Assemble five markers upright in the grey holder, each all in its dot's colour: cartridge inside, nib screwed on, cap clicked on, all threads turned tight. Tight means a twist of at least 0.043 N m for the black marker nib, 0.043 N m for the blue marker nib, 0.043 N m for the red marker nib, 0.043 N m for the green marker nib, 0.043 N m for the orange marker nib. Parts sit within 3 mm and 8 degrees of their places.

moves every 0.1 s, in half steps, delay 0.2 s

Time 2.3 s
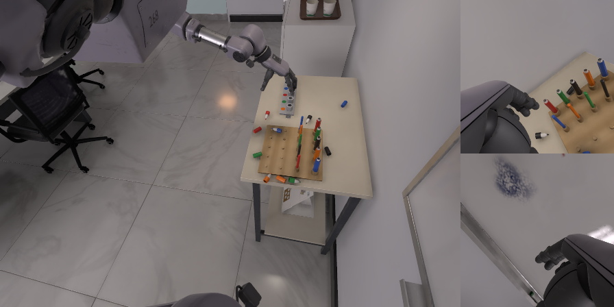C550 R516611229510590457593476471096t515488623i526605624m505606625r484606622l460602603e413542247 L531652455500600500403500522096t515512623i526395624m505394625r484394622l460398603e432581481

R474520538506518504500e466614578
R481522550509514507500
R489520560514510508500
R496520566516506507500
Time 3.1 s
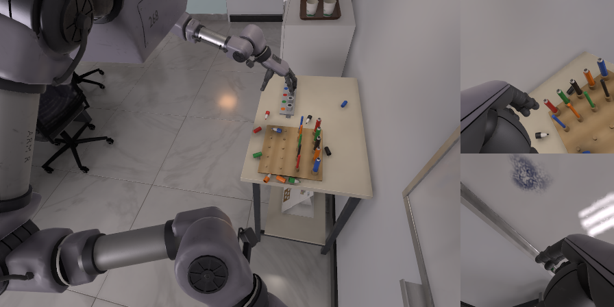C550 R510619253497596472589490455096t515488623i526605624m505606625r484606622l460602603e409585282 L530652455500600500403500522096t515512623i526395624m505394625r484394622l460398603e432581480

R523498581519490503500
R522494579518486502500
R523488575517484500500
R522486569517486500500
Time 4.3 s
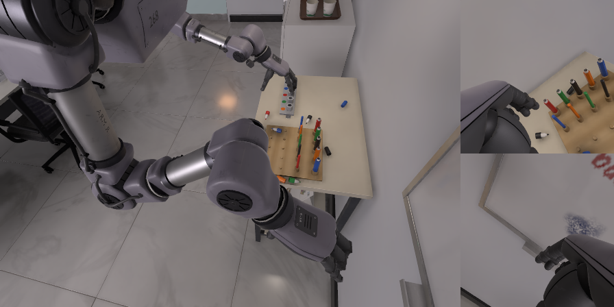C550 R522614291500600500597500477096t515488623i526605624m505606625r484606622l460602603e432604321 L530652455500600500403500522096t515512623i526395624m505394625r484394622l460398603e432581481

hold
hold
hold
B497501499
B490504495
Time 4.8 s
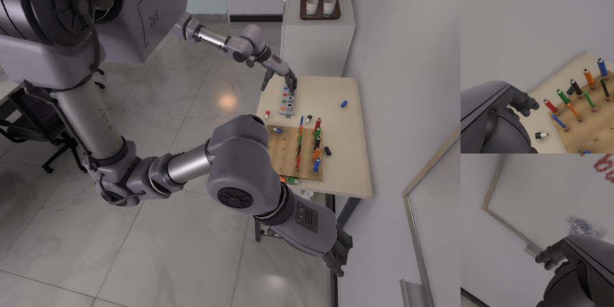C550 R522613292500600500597500478096t515488623i526605624m505606625r484606622l460602603e433604322 L530652455500600500403500522096t515512623i526395624m505394625r484394622l460398603e432581481

B479508489
B467512482
B457516478
B448520473
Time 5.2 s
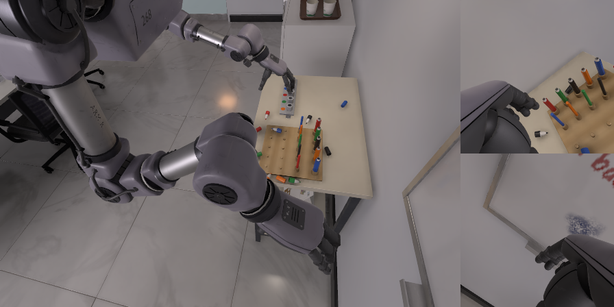C550 R513613294500600500597500475096t515488623i526605624m505606625r484606622l460602603e424604326 L526652457500600500403500525096t515512623i526395624m505394625r484394622l460398603e428581485

B443522470
B439524468
B437525467
B438525467
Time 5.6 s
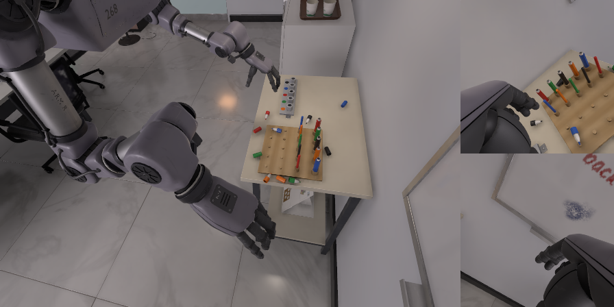C550 R485613303500600500594500467096t515488623i526605624m505606625r484606622l460602603e399604342 L511652464500600500406500533096t515512623i526395624m505394625r484394622l460398603e416581501

B442523469
B445521471
B453518475
B461515479
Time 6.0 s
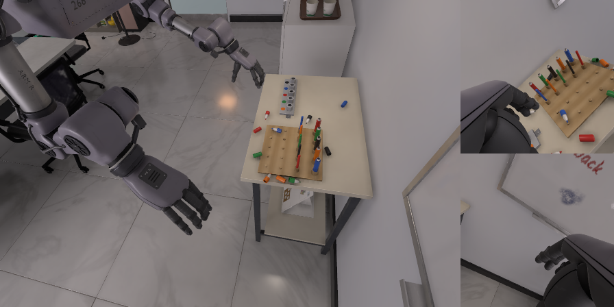C550 R455614316500600500591500458096t515488623i526605624m505606625r484606622l460602603e374604363 L496652474500600500409500542096t515512623i526395624m505394625r484394622l460398603e405581519

B470511484
B481507491
hold
hold
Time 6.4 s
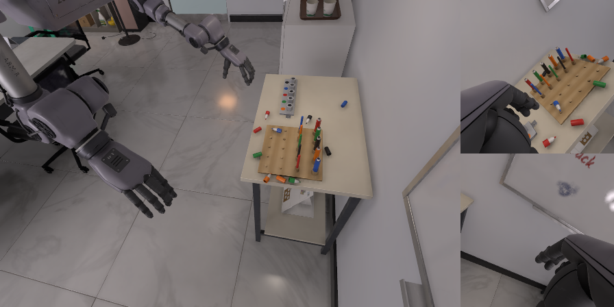C550 R440614323500600500589500454096t515488623i526605624m505606625r484606622l460602603e361604374 L489652479500600500411500546096t515512623i526395624m505394625r484394622l460398603e400581529

hold
hold
hold
hold
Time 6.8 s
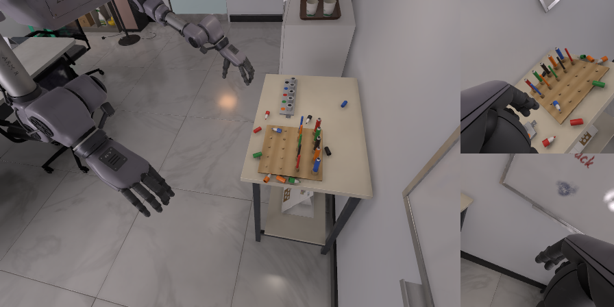C550 R441614323500600500589500454096t515488623i526605624m505606625r484606622l460602603e361604374 L489652479500600500411500546096t515512623i526395624m505394625r484394622l460398603e400581528

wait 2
Lr501511501l500502501
Lr504542494l505524507
Lr505564467l511553495
Lr504553447l512561468
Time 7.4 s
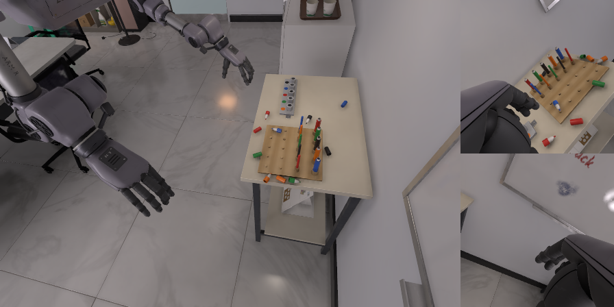C550 R441613323500600500589500454096t515488623i526605624m505606625r484606622l460602603e361604374 L489652479500600500411500546096t515512623i526395624m505394625r485408623l461403606e400581529

Lr501525456l508541453
Lr500505477l502513464
Lr500501493l499499484
Lr500500494l500499494
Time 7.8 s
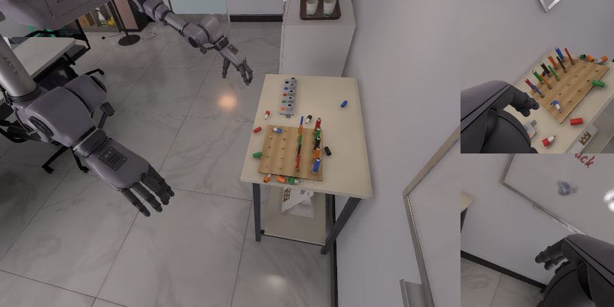C550 R440613323500600500589500454096t515488623i526605624m505606625r484606622l460602603e361604374 L489652479500600500411500546096t515512623i526395624m505394625r489460573l473464571e400581529

L510498492500498500500t500497501i500503501m500504500l500500496
L526494479500492500500t500493501i499507501m500507500
L551488461500486500500t500490501i499510501m500510500
L573482444500480500500t500489501i499511500m500511500
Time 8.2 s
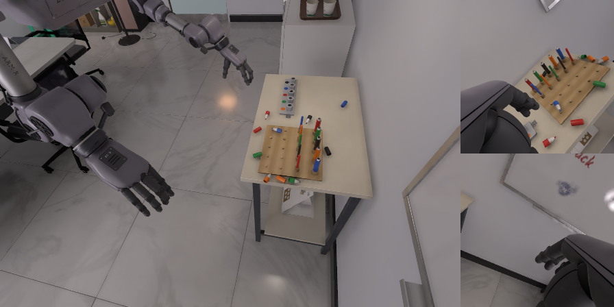C550 R440614323500600500589500454096t515488623i526605624m505606625r484606622l460602603e361604374 L492651477500600500410500544096t515510624i526398625m505397625r489460566l473463560e401583526

L591478430500474500500t500489500i499510500m500511500
L597476424500472500500t500489500i499510500m500511500
L602476419500472500500t500489500i499510500m500511500
L602476419502472499500t500489500i499510500m500511500
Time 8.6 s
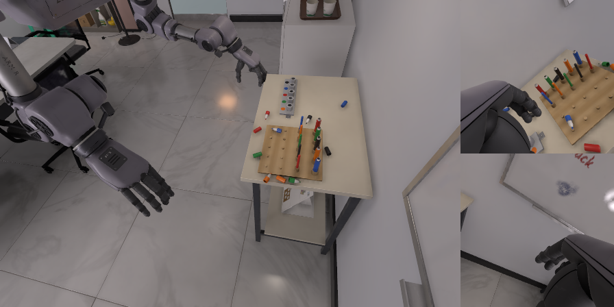C550 R440613323500600500589500454096t515488623i526605624m505606625r484606622l460602603e361604374 L506648466500600500405500530073t515498625i524410626m505409625r489460566l473463560e407595510

L604474419502472499500t500489500i499510500m500512500
L601474422500472500500t500490500i499511500m500512500
L602474421499472498500t500490500i499510500m500510500
L601476422501472497500t500492500i499506500m500505500
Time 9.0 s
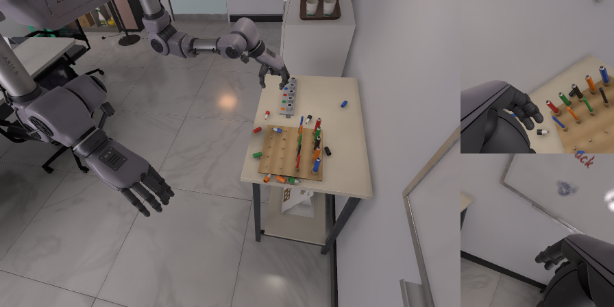C550 R440613323500600499589500454096t515488623i526605624m505606625r484606622l460602603e361604374 L530642447499600500400499508044t515483625i523424626m505425625r489460566l473463560e430604475

L599476423502472499500t500497500i500504500m500503500
L602476421500470500500t500501500m500501500
L598476425499474498500t500491498i500506499m500506499r500500499l500500499
L589478431501476497500t500498500i500500499m500501500r500499500l500500499
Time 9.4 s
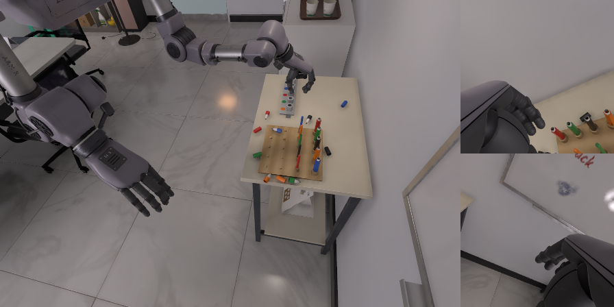C550 R441613323500600499589500454096t515488623i526605624m505606625r484606622l460602603e361604374 L552637430499600500401499487031t515477625i522431626m505431625r489460566l473463560e451597454

L569482445501480497500i500499500m500499500l500499500
L553488460499484498500r500500501l500500501
L532494477500492500500
hold
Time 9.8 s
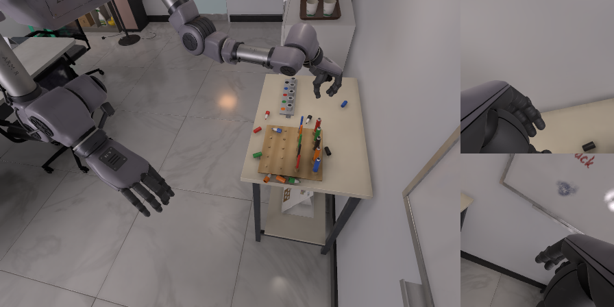C550 R441613323500600500589500454096t515488623i526605624m505606625r484606622l460602603e361604374 L567633418500600500404500472028t515474624i522431625m505431625r489460566l473462559e468585442

hold
hold
hold
R500504500 L500504500
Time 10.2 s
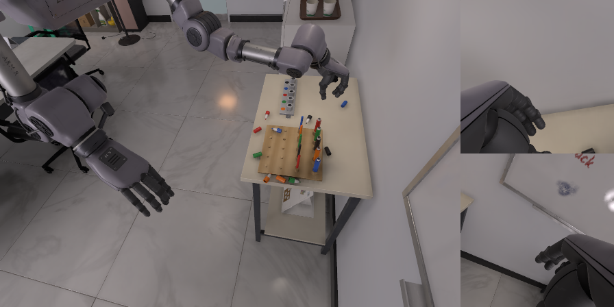C550 R440614323500600500589500454096t515488623i526605624m505606625r484606622l460602603e361604374 L569633417500600500404500471029t515475625i522431626m505431625r489460566l473463560e470583441

R500512500e500512500 L500512500e500512500
R500524500e502526499 L500524500e500526500
R500534500e502538499 L501536502e500538500
R500544500e498542501 L500544500e500542500
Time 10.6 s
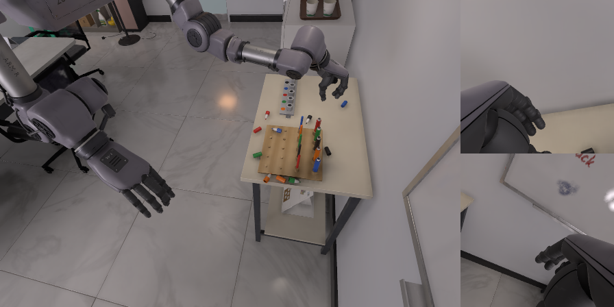C550 R441615323500600500589500454096t515488623i526605624m505606625r484606622l460602603e361604374 L569635417500600500404500471029t515475625i522431626m505431625r489460566l473463560e469584441

R500554500e495542504 L500552500e500544500
R500552500e495542504 L500552500e500542500
R500548500e499542503 L500548500500498500500e500544500
R500542500e500542500 L500542500e500544500
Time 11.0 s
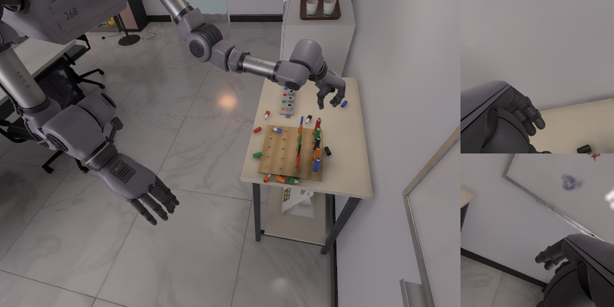C550 R441627323500600500589500454096t515488623i526605624m505606625r484606622l460602603e360615375 L569646417500600500404500471029t515475625i522431626m505431625r489460566l473463560e470594441

R500542500e500544500 L500544500e500544500
R500538500e502542499 L500540500e498544501
R500540500e500542500 L500540500e498544501
R500542500e500542500 L500542500e498544501
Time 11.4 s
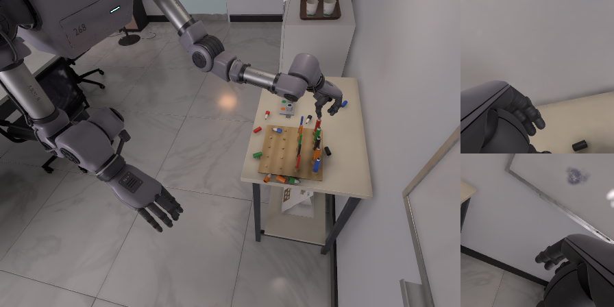C550 R440636323500600500589500454096t515488623i526605624m505606625r484606622l460602603e360624375 L569655417500600500404500471029t515475625i522431626m505431625r489460566l473463560e470603441

R500544500e500542500 L500544500e500544500
R500542500e500544500 L500542500e500544500
R500544500e500544500 L500542500e500544500
R500542500e500542500 L500544500e498544501
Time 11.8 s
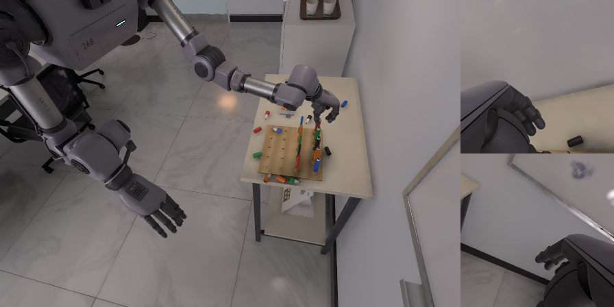C550 R440644323500600500589500454096t515488623i526605624m505606625r484606622l460602603e360631375 L569663417500600500404500471029t515475625i522431626m505431625r489460566l473463560e470610441

R500542500e500542500 L500544500e500544500
R500542500e500542500 L500542500e500544500
R500542500e502544499 L500540500e500544500
R500534500e503544497 L500534500e498544501
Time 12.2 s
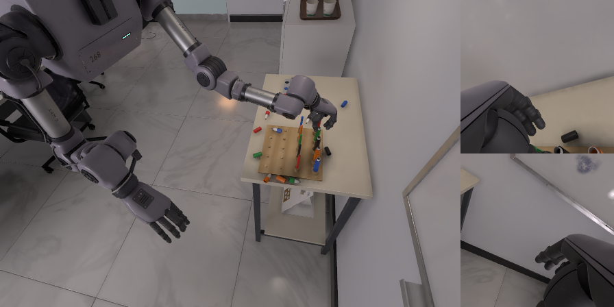C550 R441653323500600500589500454096t515488623i526605624m505606625r484606622l460602603e360640375 L569672417500600500404500471029t515475625i522431626m505431625r489460566l473463560e470619441

R500522500e507536495 L500522500e498536501
L502512499
R500504500
L500500500
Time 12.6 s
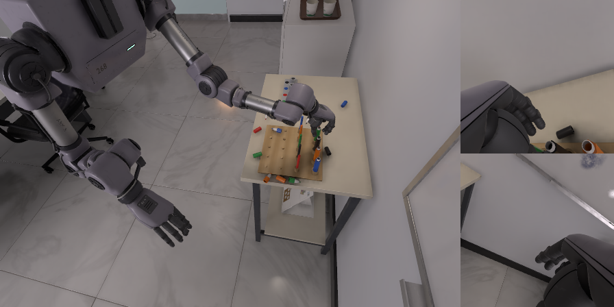C550 R440659323500600500589500454096t515488623i526605624m505606625r484606622l460602603e361650374 L569679417500600500404500470029t515475625i522431626m505431625r489460566l473463560e469629441

hold
hold
L500514500
L500526500
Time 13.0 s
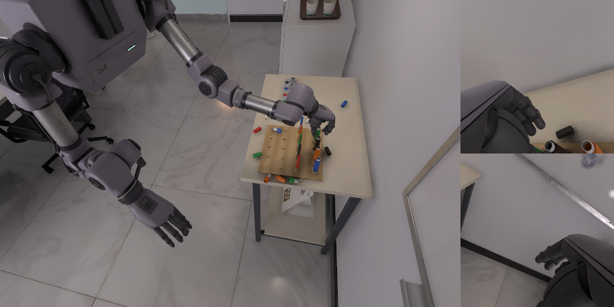C550 R440659323500600500589500454096t515488623i526605624m505606625r484606622l460602603e361649374 L569679417500600500404500470029t515475625i522431626m505431625r489460566l473463560e469629441

L500534500
L500534500
L500532500
L500530500
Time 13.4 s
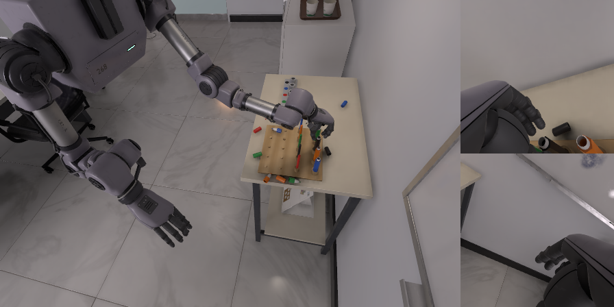C550 R440659323500600500589500454096t515488623i526605624m505606625r484606622l460602603e361649374 L569685417500600500404500471029t515475625i522431626m505431625r489460566l473463560e470628441

L500518500
hold
hold
hold
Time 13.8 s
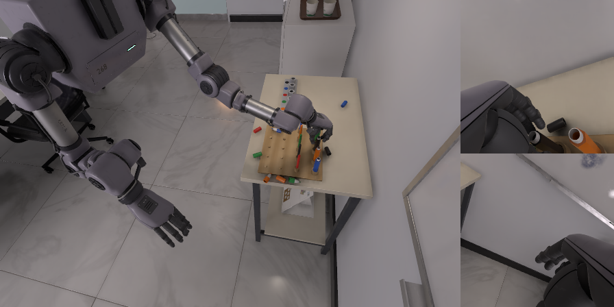C550 R440659323500600500589500454096t515488623i526605624m505606625r484606622l460602603e361649374 L569689417500600500404500470029t515475625i522431626m505431625r489460566l473463560e471628441

Lt500497500i500503500m500502500
Lt500494500i499506500m500505500
Lt500494500
Lt500495500i499506500m500505500
Lt500495500i499506500m500505500
Lt500495500i499506500m500505500
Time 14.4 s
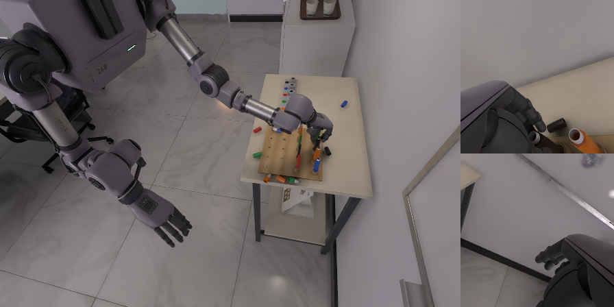C550 R440659323500600500589500454096t515488623i526605624m505606625r484606622l460602603e361649374 L569689417500600500404500471019t515470625i522436626m505435625r489460566l473463560e471628441

Lt500495500i499507500m500505500
Lt500498499i500502499m500501499
Lt500493497i500504498m500503498r500500499l500500499
Lt501487495i500505497m500505497r500500497l500500497
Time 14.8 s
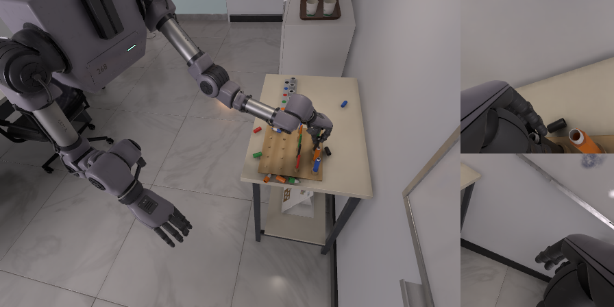C550 R440659323500600500589500454096t515488623i526605624m505606625r484606622l460602603e361649374 L569689417500600500404500471012t515467625i521442626m505439626r489460566l473463560e471628441

L500498500t501484495i499507498m500507498
L500482500r500500497
L500462500t501487496m500507497r500500497l500500498
L500442500m500508496l500500498
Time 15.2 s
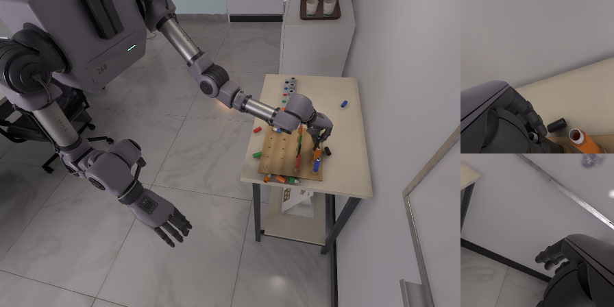C550 R440659323500600500589500454096t515488623i526605624m505606625r484606622l460602603e361649374 L569688417500600500404500471009t515465624i521442625m505439625r489460564l473463557e471628441

L500426500r500500497l500500498
L500408500r500500497l500500498
L501394504
L501400519500496500500m500507497r500499497l500499498
